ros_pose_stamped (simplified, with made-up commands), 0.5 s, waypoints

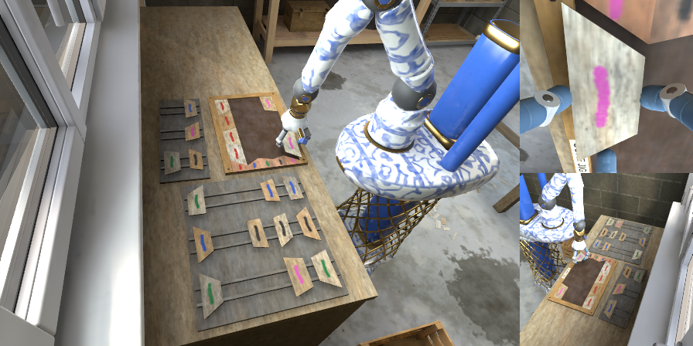R 327 -157 40, -4 -23 -97, 87 -49 8, 63, tips 0 -38 146, 32 19 146, -37 21 146. Base. Camera 702 587 781, -23 -61 -76, -96 25 10
pose: {position: {x: 0.3270, y: -0.1566, z: 0.0396}, orientation: {x: 0.859, y: 0.499, z: -0.074, w: 0.089}}
gripper: {position: 0.0627}
thumb: {thumb_x: 0.0000, thumb_y: -0.0378, thumb_z: 0.1463}
index: {index_x: 0.0323, index_y: 0.0186, index_z: 0.1465}
middle: {middle_x: -0.0373, middle_y: 0.0214, middle_z: 0.1465}
base: {forward: 0.0000, left: 0.0000, turn_left: 0.000}

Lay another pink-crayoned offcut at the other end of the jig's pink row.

pose: {position: {x: 0.3337, y: -0.1607, z: 0.0304}, orientation: {x: 0.861, y: 0.497, z: -0.069, w: 0.079}}
gripper: {position: 0.0594}
thumb: {thumb_x: 0.0000, thumb_y: -0.0362, thumb_z: 0.1467}
index: {index_x: 0.0304, index_y: 0.0158, index_z: 0.1458}
middle: {middle_x: -0.0376, middle_y: 0.0215, middle_z: 0.1471}
base: {forward: 0.0000, left: 0.0001, turn_left: 0.000}
